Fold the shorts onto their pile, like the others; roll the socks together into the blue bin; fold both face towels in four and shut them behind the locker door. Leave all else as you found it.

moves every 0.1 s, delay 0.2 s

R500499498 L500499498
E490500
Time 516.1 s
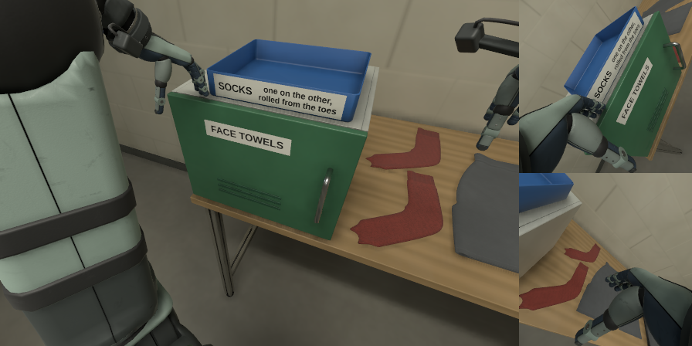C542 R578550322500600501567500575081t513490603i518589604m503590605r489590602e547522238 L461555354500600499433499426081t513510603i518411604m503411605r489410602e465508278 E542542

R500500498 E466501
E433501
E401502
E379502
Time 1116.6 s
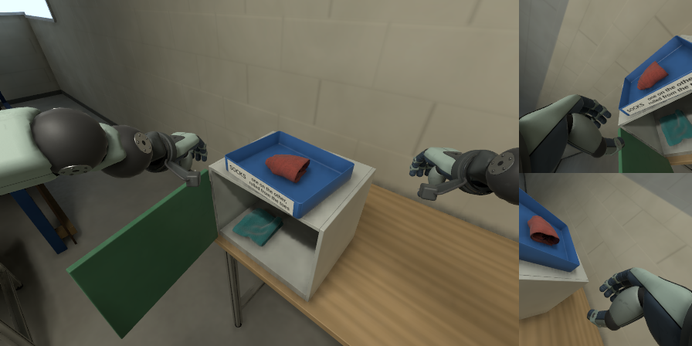C536 R575577343504593537510463592033t512516604i517562605m503562605r489563602e592523239 L463578355509593536478538410036t513485604i518436605m503436605r490436602e404532270 E506536

B465559485
B465559485
B466559486
B466557486
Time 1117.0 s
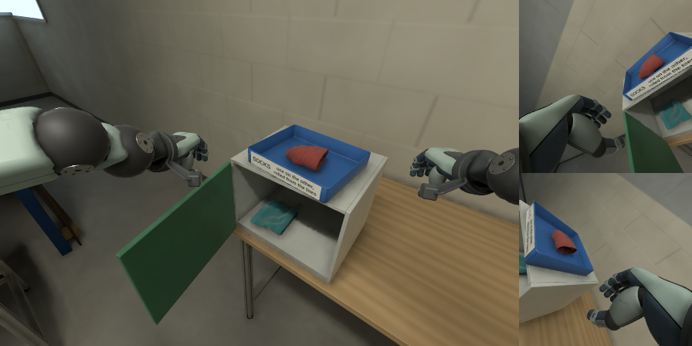C536 R575577343504593537510463592033t512516604i517562605m503562605r489563602e593523239 L464577355509593536478538410036t513485604i518436605m503436605r490436602e405532271 E506536

B468554486
B470550487
B473546489
B476540490
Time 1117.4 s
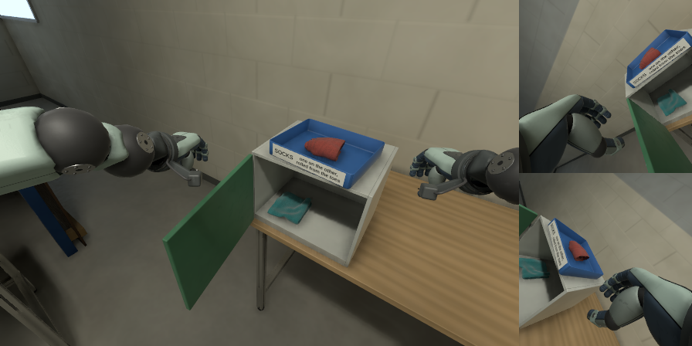C536 R576577344504593537510463592033t512516604i517562605m503562605r489563602e594523239 L464578355509593536478538410036t513485604i518436605m503437605r490436602e406532271 E506536

B480533491
B485525493
B490518496
B494510498
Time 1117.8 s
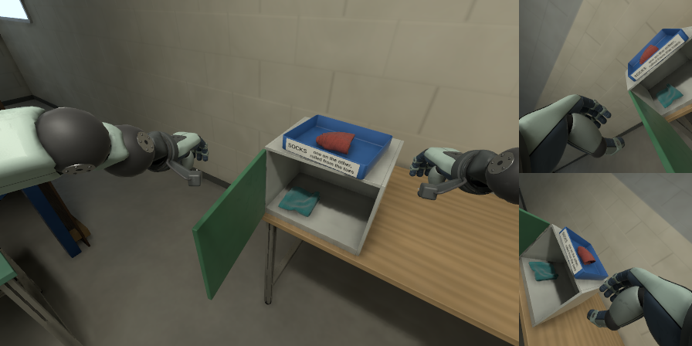C535 R576577344504593537510463592033t512516604i517562605m503562605r489563602e593523239 L464578356509593536478538410036t513485604i518436605m503437605r490436602e405532271 E506536

B499504499
B503506500
B507514500
B510523500
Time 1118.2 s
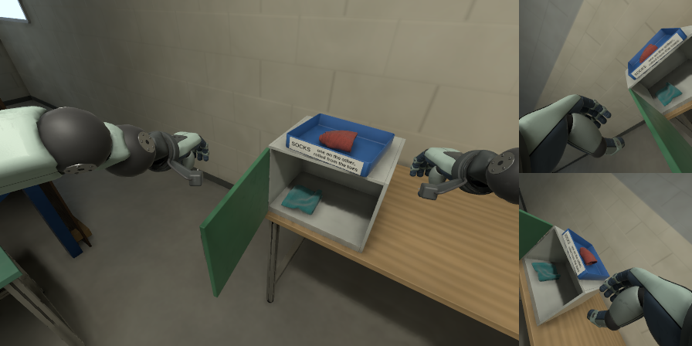C536 R576578344504593537510463592033t512516604i517562605m503562605r489563602e591523238 L464578356509593536478538410036t513485604i518436605m503437605r490436602e403532270 E506536

B513530500
B517537500
B520544500
B522549500
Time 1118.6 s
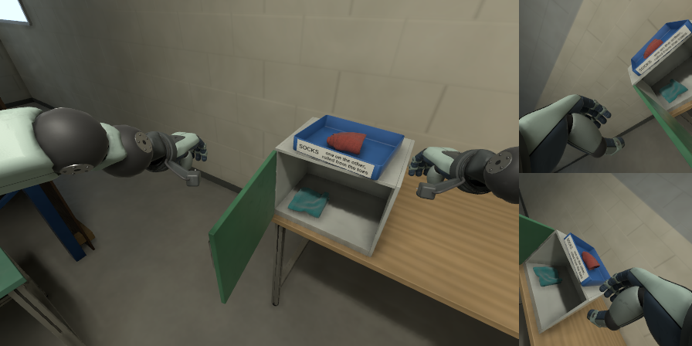C536 R575578344504593537510463592033t512516604i517562605m503562605r489563602e591523237 L463578356509593536478538410036t513485604i518436605m503437605r490436602e403532269 E506536

B524553500
B526557500
B527561500
B528563500
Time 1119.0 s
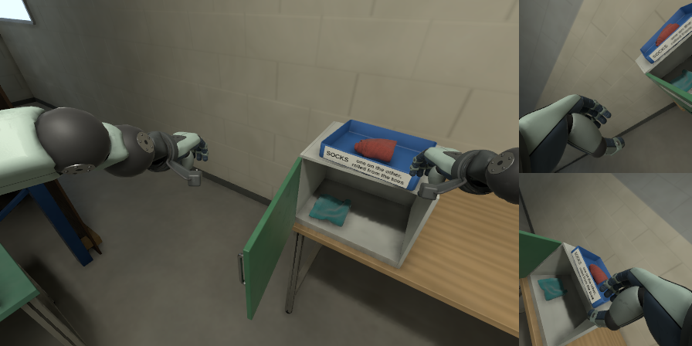C536 R575578344504593537510463592033t512516604i517562605m503562605r489563602e593523236 L463578355509593536478537410036t513485604i518436605m503436605r490436602e405532268 E506536

B529564500
B529563500
B529562500
B528560500
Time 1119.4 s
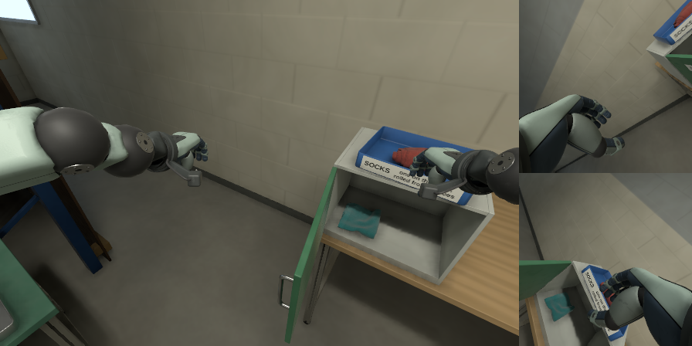C536 R576577343504593537510463592033t512516604i517562605m503562605r489563602e594523235 L464578355509593536478538410036t513485604i518436605m503436605r490436602e406532268 E506536

B526558500
B524554500
B522549500
B519543500
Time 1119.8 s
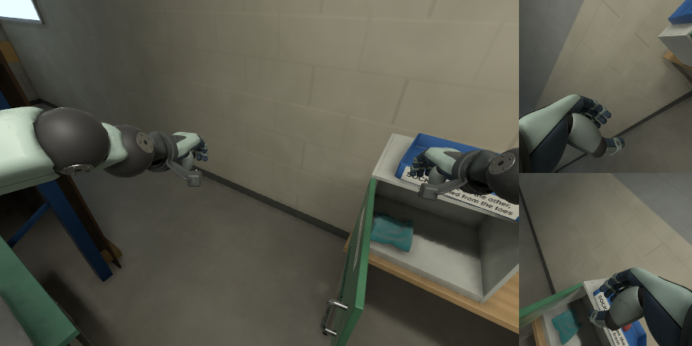C536 R576578343504593537510463592033t512516604i517562605m503562605r489563602e593523235 L464578355509593536478537410036t513485604i518436605m503436605r490436602e405532267 E506536

B516536500
B514529500
B510522500
B506515500
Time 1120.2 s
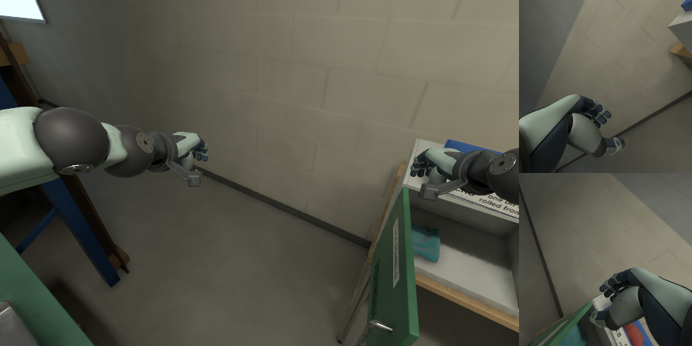C536 R576577343504593537510463592033t512516604i517562605m503562605r489563602e593523235 L464578355510593536478538410036t513485604i518436605m503436605r490436602e405532268 E506536

B503507500
hold
hold
hold
